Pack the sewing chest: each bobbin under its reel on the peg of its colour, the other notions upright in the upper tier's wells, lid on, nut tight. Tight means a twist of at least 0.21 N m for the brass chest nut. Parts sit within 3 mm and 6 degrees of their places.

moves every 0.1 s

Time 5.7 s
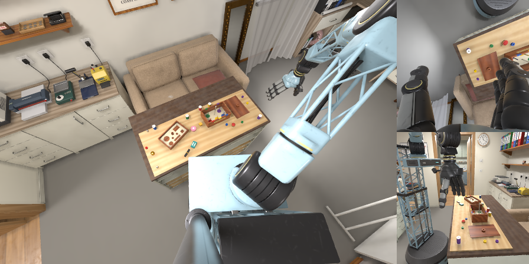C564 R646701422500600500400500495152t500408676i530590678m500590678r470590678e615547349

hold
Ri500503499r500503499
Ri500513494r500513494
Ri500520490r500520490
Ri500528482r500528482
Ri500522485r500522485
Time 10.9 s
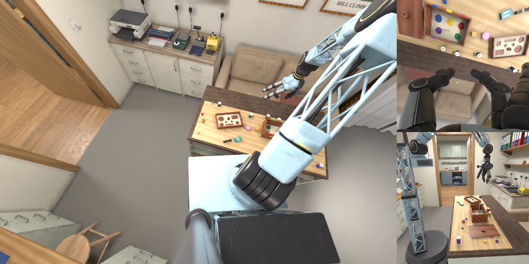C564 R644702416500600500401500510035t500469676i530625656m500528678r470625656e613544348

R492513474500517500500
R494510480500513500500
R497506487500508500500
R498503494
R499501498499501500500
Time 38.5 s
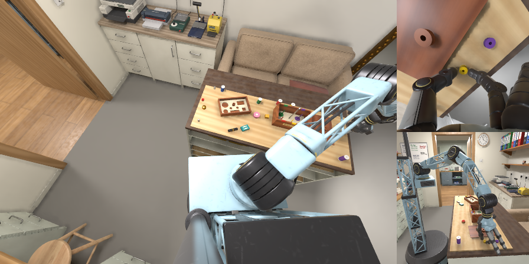C564 R744729359500600500595500531020t500477676i530625657m500520678r470625657e649593343

Rt500506500m500494500
R500501500t500502499m500497499
Rt500503498i500497503m500494497r500496504
Ri500494505r500493506
Ri500494505m500495498r500493506
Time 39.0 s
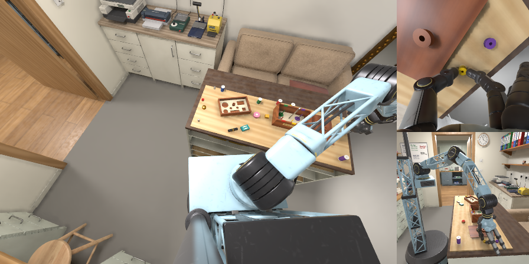C564 R744729359500600500595500531015t500479676i530621660m500517678r470620661e650593343

Rt500503499i500495504m500496499
Ri500495504r500496503
Ri500494504r500496503
hold
Ri500496502r500497502
Ri500497502r500497502
R500501500
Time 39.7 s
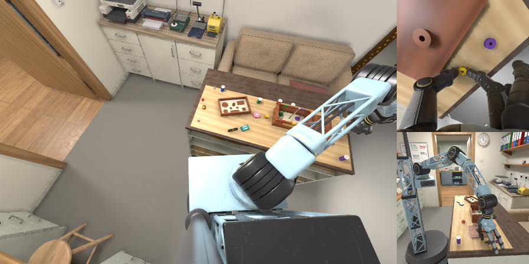C564 R744729359500600500595500531016t500479676i530611667m500518678r470613667e650593343

R500502500r500497502
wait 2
R498492500
R493482502
R477471506500502499500
R459467510500504499500e467453518
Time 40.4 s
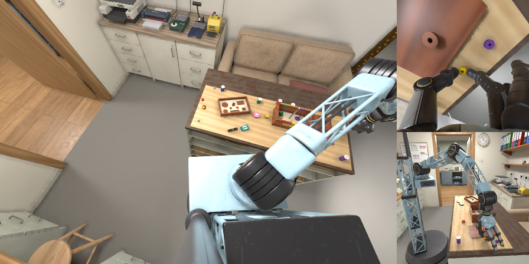C564 R740723360500600500595500530016t500479676i530610668m500518678r470610668e646586344

R447469513500505499500
R444473514500505499500
R443477514500505499500
R442478515500505500500
R440480515499505500500
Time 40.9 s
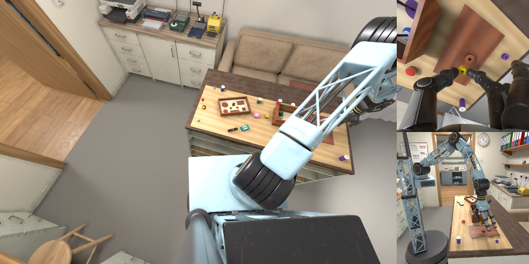C564 R716711366503600501597496523016t500479676i530610668m500518678r470610668e626562352

R440482515499505500500
R440485515499505499500e454471513
R440486515500505499500e454473511
R439489515500506500500e454476510
R439493515500506500500
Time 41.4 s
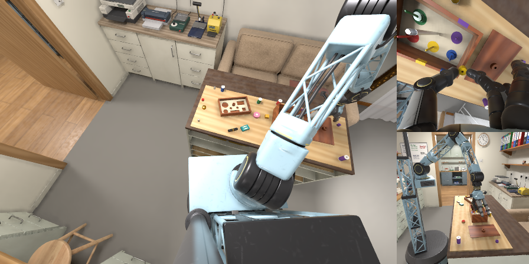C564 R683702374506600501599494512016t500479676i530610668m500518678r470610668e603546357

R442501514500505500500
R447508513500504499500
R463513509499503500500
R480514505
R494511502
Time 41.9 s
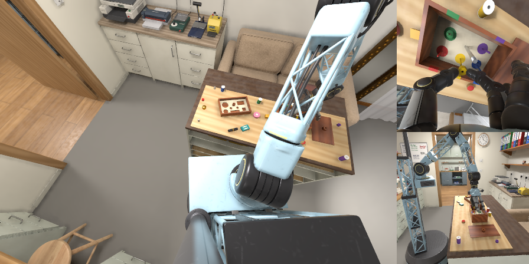C564 R662706380507600500600493506016t500479676i530610668m500518678r470610668e590543361

hold
hold
hold
hold
hold
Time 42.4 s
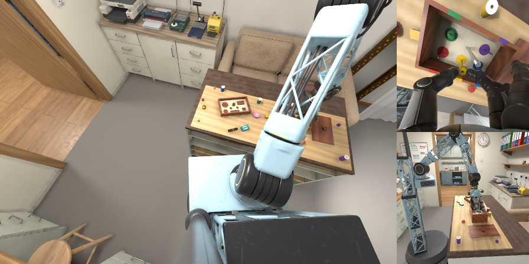C564 R661707380507600500600493506016t500479676i530610668m500518678r470610668e590544362

hold
R500503500
R500506500
R500507500
R500506500
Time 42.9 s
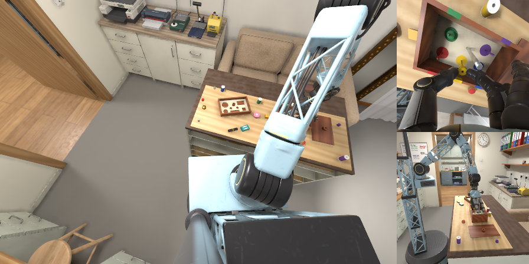C564 R661709380506600500600494506016t500479676i530610668m500518678r470610668e591545362

R500505500
R500505500
R500506500
R499507500
hold
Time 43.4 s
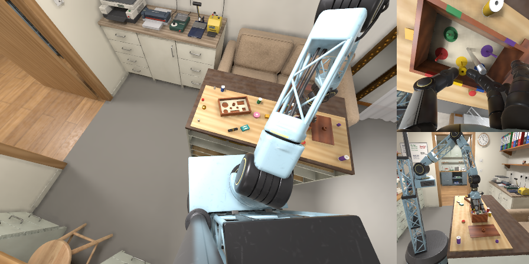C564 R661712380507600500600493506015t500479676i530610668m500517678r470610668e593547363

R500502500
hold
hold
hold
Rt500502500m500497499
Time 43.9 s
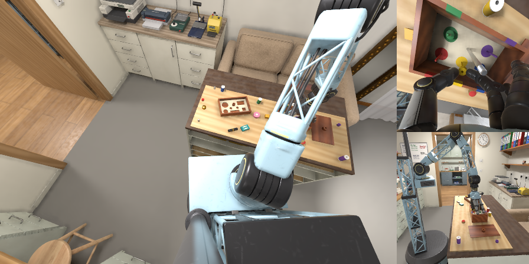C564 R661712380507600500600493506015t500479676i530610668m500517678r470610668e593547363

R500499500t500501500m500499500
R500498500t500499500m500501500
hold
Rt500499500m500501500
R500499500t500498500m500502500
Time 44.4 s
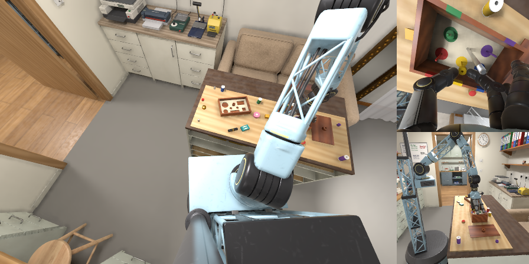C564 R661712380507600500600493506017t500478676i530610668m500518678r470610668e593547363

Rt500497500i500501499m500504500r500501499
Ri500507495m500504500r500507495
Ri500511492r500511492
Rt500499500i500511492m500501500r500511492
R500493500t500497500i500508494m500503500r500508494
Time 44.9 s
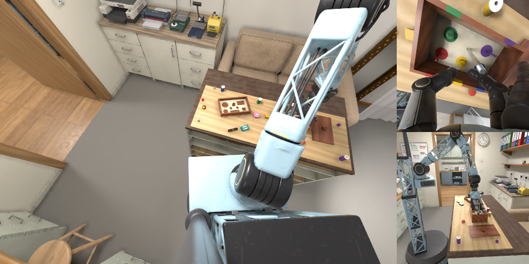C564 R661712380507600500600493506024t500475676i530621660m500522678r470621660e593547363

R500482499t500494500m500506500r500504496
R517476499i500502498r500502498
R540478499i500501499r500503497
R560487500500500501500r500503497e527514499
R566495500500500502500i500503497r500505496e535523500
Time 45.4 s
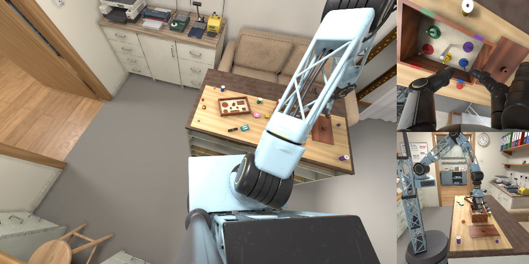C564 R678703380506600500600494506035t500470676i530622659m500528678r470621660e596546360

R566500499e540528500
R566503499500500501500r500504496e542531498
R567505499501500501500r500501499e543533497
R567508499501500501500e544537495
R566509499
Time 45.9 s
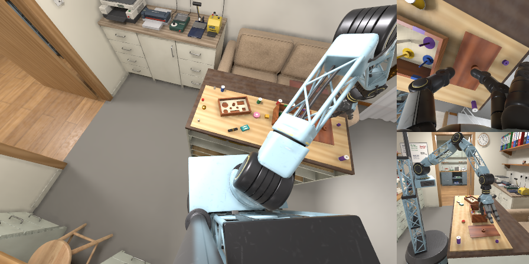C564 R711705379502600500600498506035t500470676i530622659m500528678r470625657e617562360

R565511499500500501500
R564514499
R562517499
R557521499501501500500
R551525500
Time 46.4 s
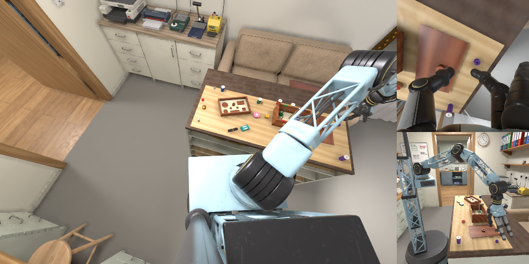C564 R741713378500600499600500505035t500470676i530622659m500528678r470625657e639588353

R541527500501500500500
R526524501
R512518501
R503509501
hold
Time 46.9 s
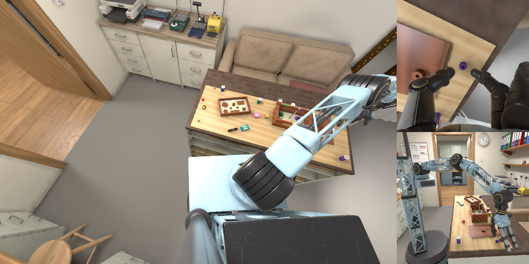C564 R751723378500600499600500506035t500470676i530622659m500528678r470625657e649607347

hold
hold
hold
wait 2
R500506500t500503500i500503497m500496500
R499512501t500505500m500494500
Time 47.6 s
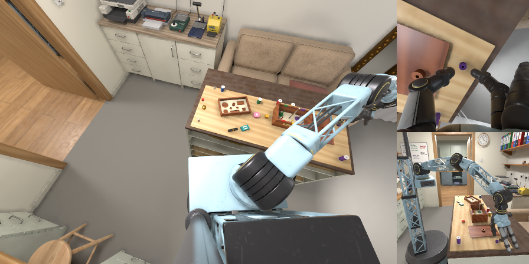C564 R751723379500600500600500506035t500470676i530622659m500528678r470625657e649606347

R499516500
R500513501t500505500i500503497m500494500
R500510499t500505500m500494500
R500507500t500505500m500494500
R500503500t500505500m500494500
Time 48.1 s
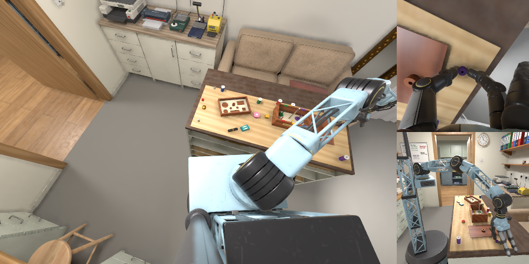C564 R751729379500600500600500506019t500477676i530621660m500519678r470625657e650611347

Rt500500501m500498500
Rt500502499i500502498m500495498r500498502
Ri500499500r500494505
Rt500504499i500498501m500493498
Ri500499501m500494498r500495504
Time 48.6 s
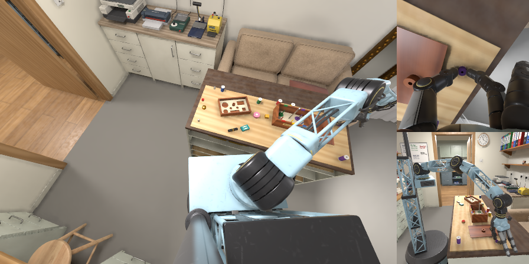C564 R751729379500600500600500506016t500478676i530616664m500517678r470620661e650611347

Ri500501499r500494504
Rr500494505
Ri500501499r500493505
Ri500498501
Ri500496503r500499501
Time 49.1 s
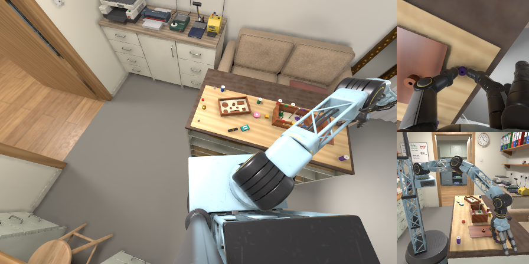C564 R751729379500600500600500506016t500478676i530616664m500517678r470611667e650611347

R499496500r500499500
R498486500500499500500i500496503
R490474501501491500500i500498501r500500499e490471508
R476466503501478500500r500499500
R464464506501467500500i500499500r500500501
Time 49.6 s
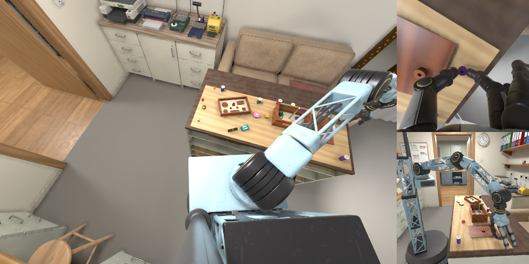C564 R746721379500600501598500519016t500478676i530611667m500517678r470611667e646600349

R457469507500460501500
R453476507500456501500
R451481508500454501500r500500499
R449483508501453501500r500502498
R450485507501453501500r500502499
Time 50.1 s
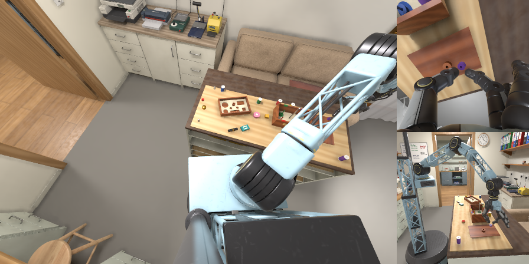C564 R724708383499600502558499581010t500480676i530611667m500513677r470611668e635572350

R450488507501453501500t500502499r500499500
R450490508501453501500t500501500i500514489m500502501r500512490
R450492508501453501500t500504501m500498502r500512490e486469489
R450494508502453500500i500512491e488472489
R451497508502453500500t500504501m500496501e490475488
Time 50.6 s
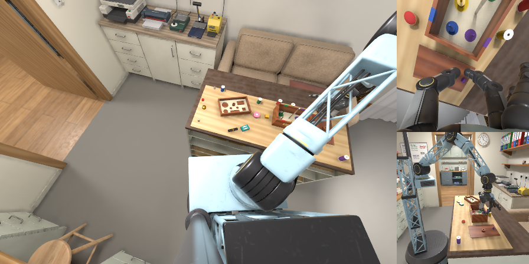C564 R698704388497600504479496598005t500483676i530623658m500512678r470623658e627554344

R452500507502455500500t500505500m500495500e494480487
R460502506502462500500t500506500e497486489
R477502504502479501500t500502499m500498499e499494494
Rt500504498i500497503m500494497r500497503e501499498
Rt500504498i500494505r500493506
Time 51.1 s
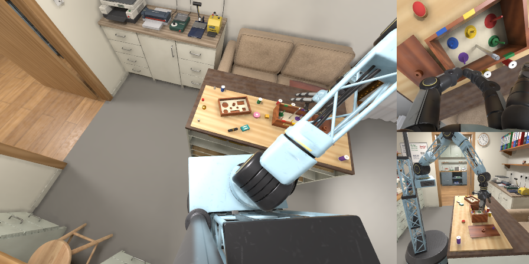C564 R683704390495600505434493574000t500488676i530625657m500508678r470624657e625547340

R500500500500500500500i500494505m500494498
R505499500t500501500m500497499
R515496502t500492500i500502498m500507500r500502498
R533498503499501499500t500484500i500505496m500517500r500506495
R550503505498501498500t500483500i500506495m500520500r500507494
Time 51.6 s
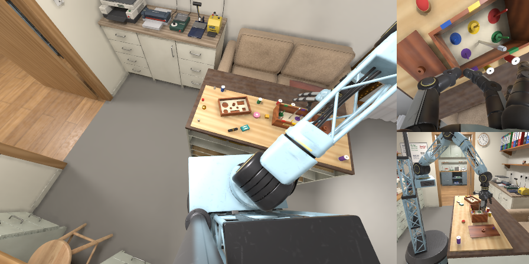C564 R689703391496600504434494575007t500483676i530621660m500513678r470620661e627550340

R560509507498501498500
R563513507498501498500i500501499
R561518505498501498500
R556523506499501497500
R543524505499501497500
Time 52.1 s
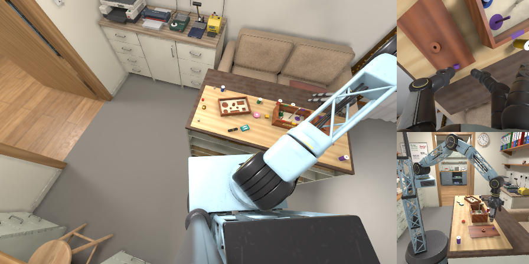C564 R719711393498600500435499576035t500470676i530623658m500528678r470625657e641572343

R526522503i500502498
R510514501
R502506501
hold
hold
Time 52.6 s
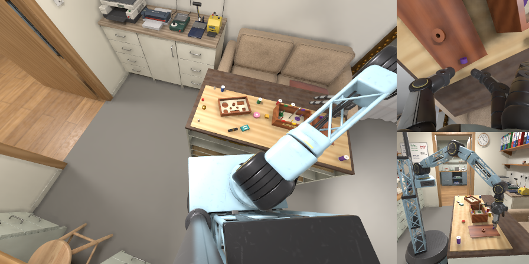C564 R726717394500600500435500576035t500470676i530623659m500528678r470625657e644581344

hold
hold
hold
R499496499497497503500
R498494499493494506500
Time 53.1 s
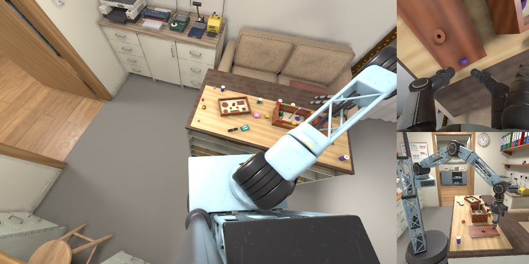C564 R725716394498600497433500574035t500470676i530623659m500528678r470625657e645582344

R498498500489491509500
R496504500487490511500
R496508499486489513500
R497510499488491511500
R497512498491493509500
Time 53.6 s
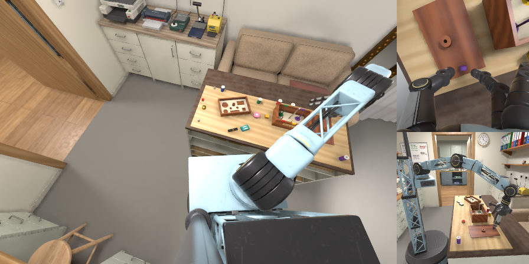C564 R723718393482595476422501562035t500470676i530623659m500528678r470625657e647604349

R497510499495496505500
hold
hold
hold
hold
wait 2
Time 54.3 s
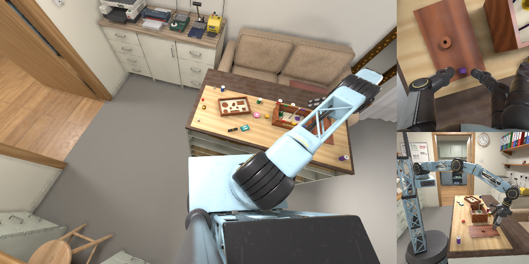C564 R723720393480594473420500560035t500470676i530623659m500528678r470625657e648613349

R500506499t500503500i500502498m500498500
R500513499t500505500m500495500
R500517499t500505500
R499515499t500505500m500495500
R499511500t500505500m500495500
